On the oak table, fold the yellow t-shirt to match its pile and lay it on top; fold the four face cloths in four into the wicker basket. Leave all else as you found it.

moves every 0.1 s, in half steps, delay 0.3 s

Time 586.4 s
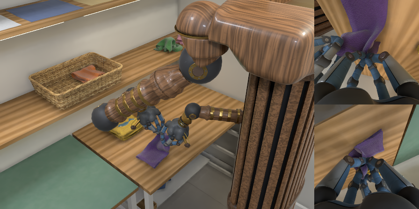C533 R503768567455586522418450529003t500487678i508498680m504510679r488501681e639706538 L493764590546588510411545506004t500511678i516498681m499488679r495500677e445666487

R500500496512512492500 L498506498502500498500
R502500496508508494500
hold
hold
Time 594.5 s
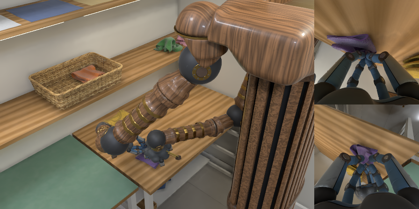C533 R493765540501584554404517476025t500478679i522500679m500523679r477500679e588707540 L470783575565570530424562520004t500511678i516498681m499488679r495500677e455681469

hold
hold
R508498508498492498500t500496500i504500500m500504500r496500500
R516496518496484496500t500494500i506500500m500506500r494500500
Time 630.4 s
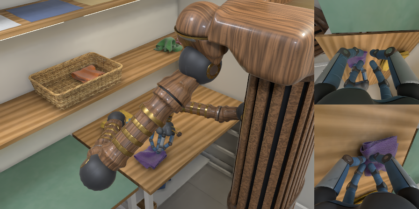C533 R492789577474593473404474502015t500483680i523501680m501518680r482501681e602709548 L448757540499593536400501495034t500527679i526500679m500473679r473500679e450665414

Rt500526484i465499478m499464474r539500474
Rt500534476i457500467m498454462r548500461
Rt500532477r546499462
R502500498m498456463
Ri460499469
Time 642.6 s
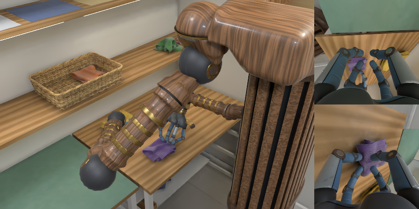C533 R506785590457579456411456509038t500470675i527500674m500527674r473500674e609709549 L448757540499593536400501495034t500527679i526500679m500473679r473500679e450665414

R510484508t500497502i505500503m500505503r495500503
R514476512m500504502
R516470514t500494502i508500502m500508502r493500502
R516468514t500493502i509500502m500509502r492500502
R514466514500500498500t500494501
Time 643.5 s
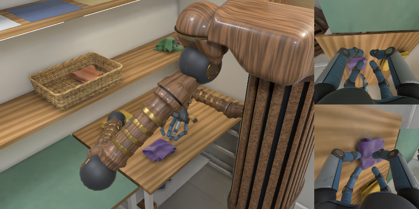C533 R510777594457579456410457509058t500461679i538500679m500539679r462500679e610709548 L448757540499593536400501495034t500527679i526500679m500473679r473500679e450665414

R502476496512500488500
R500480494512500488500
R500484494512498488500
R502488494512498488500
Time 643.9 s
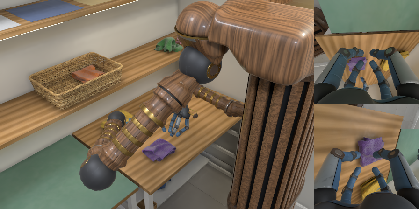C533 R512771595462584461408462507059t500460679i539500679m500539679r461500679e611709547 L448757540499593536400501495034t500527679i526500679m500473679r473500679e450665414

R500490496508500492500
hold
R504498500
hold
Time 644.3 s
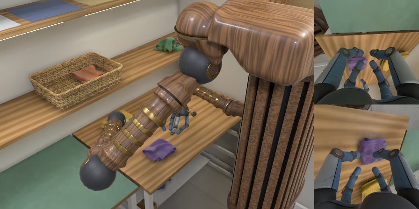C533 R512768594470591470405470503059t500460679i539500679m500539679r460500679e611709547 L448757540499593536400501495034t500527679i526500679m500473679r473500679e450665414

hold
hold
R496500496500506498500t500503500i497500500m500497500r503500500 L500498498498500500500t500502500i503500500m500498500r498500500
R490502494500512494500t500508500i495500500m500495500r505500500 L498498496496500500500t500503500m500497500r497500500
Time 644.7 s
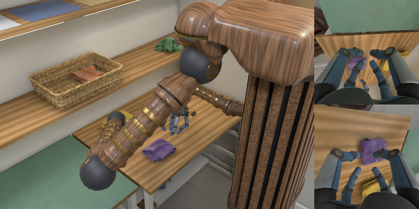C533 R512768594472591471404471503059t500460679i539500679m500539679r460500679e611709547 L448757540499593536400501495034t500527679i526500679m500473679r473500679e450665414

R488502494500516492500t500505500i494500500r505500500 L496498496496500500500
R486502494500518492500t500505500i494500500m500495500r505500500 L496498496496502500500
R484502492500518492500t500504500i494500500m500495500r505500500 L496498496494502498500
R484504492502520492500t500501500i499500500m500498500r502500500 L494498494494500498500
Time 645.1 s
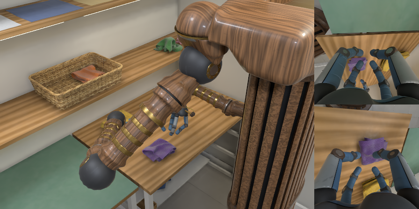C533 R510768593473592472404473507054t500464679i537500679m500537679r463500679e610709547 L448757540499594535400501495037t500529679i528500679m500472679r472500679e449664414

R482504490502522490500t500506497i490500496m500491496r510500496 L494498494494500500500
R480504490500524490500t500501500i499500500m500498500r502500500 L494496494492500500500
R478504490500526490500t500504498i492500497m500493497r507500497 L494496494492502500500
R478504488500528488500t500508497i488500494m500488495r511500495 L492498492492502500500
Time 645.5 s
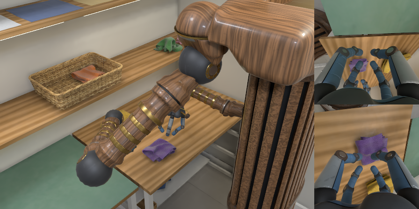C533 R507769592475594476404480521043t500469679i531500679m500532679r468500679e609709547 L446757539500595531400502496040t500530679i529500679m500470679r470500679e447662416

R478504488500528488500t500512495i483500491m500483492r517500492 L494498492492500498500
R476504488500528488500t500507497i490500495m500490495r510500495 L492498494492500498500
R476506488500528486500t500491504i513500506m500512506r489500506 L490498492492502500500
R474506488500530486500 L492498492492502500500
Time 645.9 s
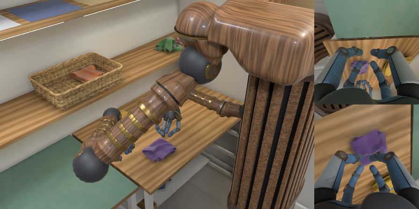C533 R502770589479596481409488540030t500474676i523500676m500524676r476500676e605709548 L444757537501597526400502496040t500530679i529500679m500470679r470500679e444660418

R474504488502532486500t500491504 L492498492490500498500
R474504488502530486500m500505502 L492498492490500498500
R472504488500530488500 L492498492492500498500
R474506488500530486500r499500500 L492498492490502498500
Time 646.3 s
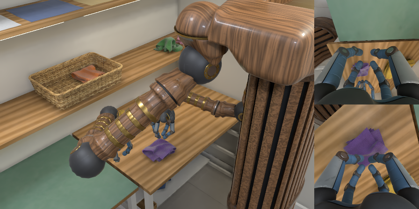C533 R496772587486598485420498559032t500473677i524500676m500525677r476500677e599708550 L442757535502598520400502497040t500530679i529500679m500470679r470500679e441658421

R474506488500530486500 L490496492490502500500
R474504488500530488500e452488502 L490498492492500500500
R476504488500530488500 L492500492492500500500
R476504488500530486500 L494498492492502498500
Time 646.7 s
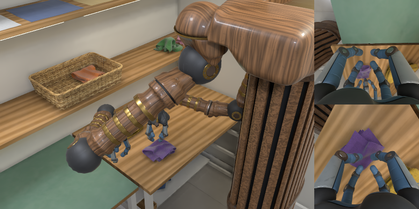C533 R490773584493599488436505577040t500470679i529500678m500530679r471500679e590707552 L440757533504599513400504497040t500530679i529500679m500470679r470500679e438656425

R476504490502528488500 L494496492492502498500
R476504490502526488500 L492498494492500500500
R478504490500526488500 L492498494492500500500
R480502492500524490500 L494498494492500500500
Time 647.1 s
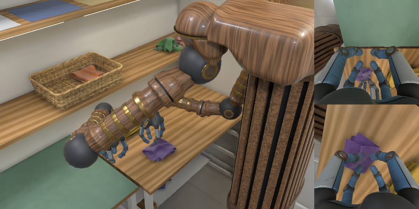C533 R484775582501599488457511589040t500470679i530500678m500530679r471500679e581704552 L437757531505600506400505498040t500530679i529500679m500470679r470500679e436654427

R482504492500522492500 L494498494492502500500
R484504492500522492500 L496498494494502498500
R484502494500520492500 L496498494494500498500
R486502494500518492500 L496498496494500500500
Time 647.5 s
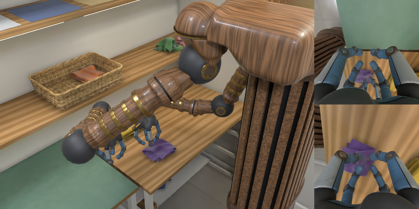C533 R478776580508599488476514596040t500470679i530500678m500530679r471500679e571701553 L435757529505600500400505498040t500530679i529500679m500470679r470500679e434652430

R486500494500516494500 L496498496
R490500494500514494500 L498498496496500500500
R496500496
hold
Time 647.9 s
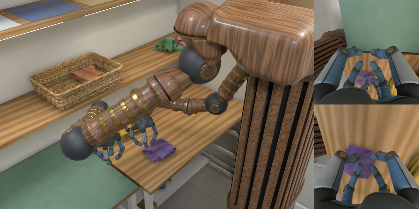C533 R475777578513598486493515599040t500470679i530500678m500530679r471500679e564698554 L433757528506600496400506498040t500530679i529500679m500470679r470500679e433651433

hold
hold
hold
hold
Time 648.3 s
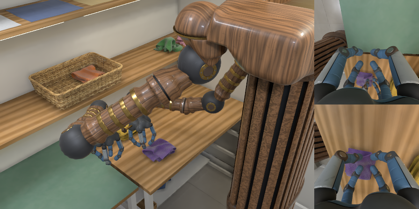C533 R473778577515598485499515599040t500470679i530500678m500530679r471500679e561696554 L433757527506600494400506498040t500530679i529500679m500470679r470500679e433651434

R512496496502500502500m500499500r501500500 L500496504504500502500t500499500i497500499m500502499r501500500
R524492492504500504500t500506498i492500497m500491497r509500497 L500492508508500504500t500494497i491500496m500509496r508500497
R534490486506500506500t500502500i499500500m500498500r502500500 L500488512512500508500t500497500i498500500m500503500r502500500
R538488484508500508500t500504498i494500497m500494497r507500497 L498488514514500510500t500496499i495500498m500505498r505500498
R542490484508500510500t500510496i486500494m500486493r514500493 L496488514516500508500t500492497i488500495m500511495r511500495
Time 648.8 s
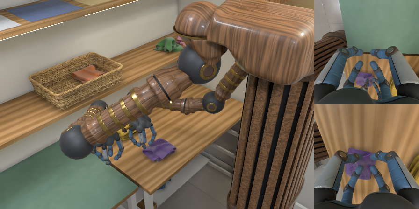C533 R473777577515598486499514599040t500470679i530500678m500530679r471500679e562697554 L432757528506600495400506498040t500530679i529500679m500470679r470500679e433651433

R544494482508500510500t500500501i500500501m500499500r501500500 L494488516516500508500t500501501i502500501m500498501r499500501
R544500480508500508500t500503499i496500498m500495498r505500498 L494486518518500510500
R544504480510500508500t500494503i509500505m500510505r490500505 L496486518518500512500
R542508482510500510500t500496502 L496486518518500512500
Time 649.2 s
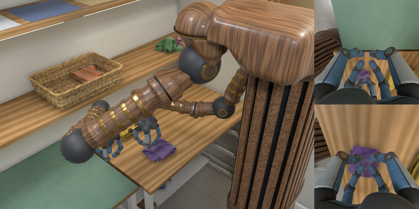C533 R481775574508599492499509600025t500476676i522500675m500521675r479500675e575703550 L431754531500600505400500498026t500524677i521500676m500478676r477500676e434651428

R542512480508500510500 L494488518518500510500
R538514482508500508500 L496488516516500508500
R534514484508500508500 L496490514514500508500
R528514486506500508500r499500500 L496490512512498508500
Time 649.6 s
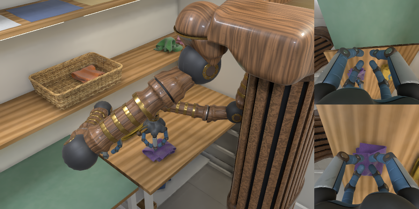C533 R490776570501600499498501600030t500475678i525500678m500524677r476500678e591707547 L429752535492598518400492498033t500527679i526500679m500474679r474500678e437653423

R522512488504500506500 L500492510510498506500
R514506492 L502494506506500504500
hold
hold
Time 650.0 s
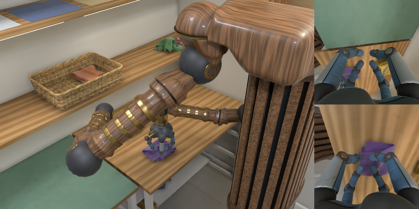C533 R496779567495600505498495600034t500473679i527500679m500527679r473500679e603709545 L427750539486595528401487496034t500527679i526500679m500473679r474500679e440655419

R502498502502500500500
hold
hold
hold
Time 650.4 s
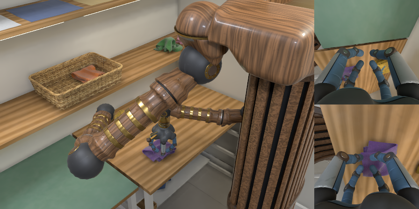C533 R498780566494600505498494600034t500473679i527500679m500527679r473500679e605709545 L427749540485594531401485496034t500527679i526500679m500473679r474500679e441656418

hold
R502500500
R500500502 B499500500
R498500504 B498500500
R498498506 B496500500
R496498506 B495500500
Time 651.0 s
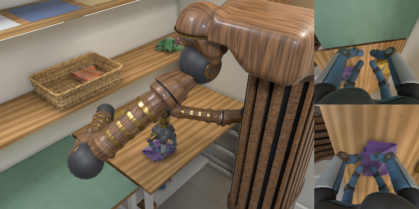C533 R498780566494600506498493600034t500473679i527500679m500527679r473500679e605709545 L427749540485594531401485496034t500527679i526500679m500473679r474500679e441656418

R494498508 L504498498 B493500500
R490498510 B492500500
R488498512 B491500500
R488498514 B491500500
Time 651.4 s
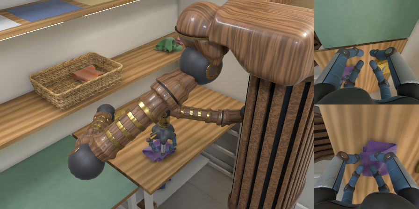C533 R498780566494600506499494600034t500473679i527500679m500527679r473500679e605709544 L428749539485594531401486496034t500527679i526500679m500473679r474500679e442656416

R488500516 B490500500
R486500518 B488500500
R484498518 B487500500
R484496518 B487500500
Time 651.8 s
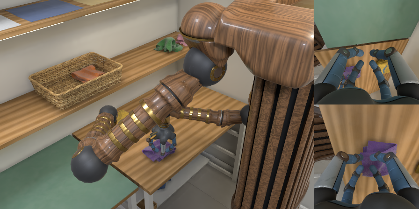C533 R498780566494600506498494600034t500473679i527500679m500527679r473500679e605709542 L431749536485594531401485496034t500527679i526500679m500473679r474500679e445656414

R482498520 B486500500
R478498522 B485500500
R480498520 B484500500
R480498520 B484500501
